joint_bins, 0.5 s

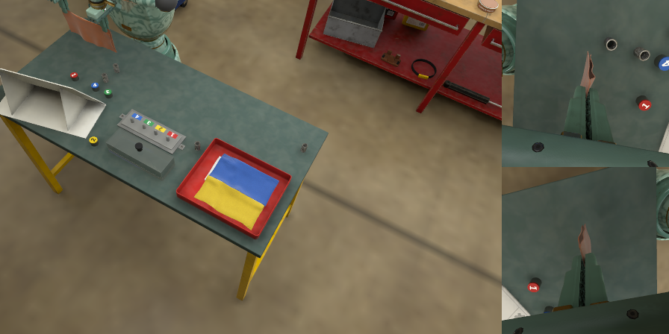R joints 131 34 -95 119 151 -107 29, 391 -108 1050, -1 0 -100, -100 2 1, 3. L joints 135 33 -101 118 151 -102 22, 397 109 1050, -2 -1 -100, 100 -1 -2, 3. Torso joints 246. Base. Camera 1417 1201 2271, -50 -16 -85, -45 89 9

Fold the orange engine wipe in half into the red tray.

128 128 128 128 128 128 128 9 128 128 128 128 128 128 128 9 128 128 141 128
